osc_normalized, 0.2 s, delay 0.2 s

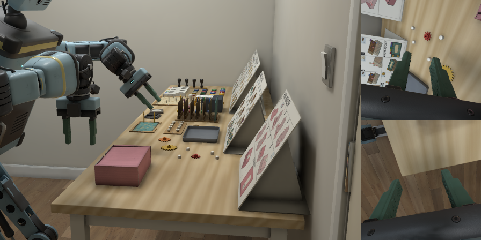R 380 -199 173, 0 0 -100, 100 0 0, 61. L 513 190 205, 69 -5 -72, -72 -1 -69, 30. Base. Camera 833 -1356 533, -14 96 -24, 99 14 0

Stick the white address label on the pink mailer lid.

[0.000, 0.000, 0.000, 0.000, 0.000, 0.000, -0.11, 0.007, 0.000, 0.004, 0.000, 0.000, 0.000, 0.46, 0.000, 0.000, 0.000]
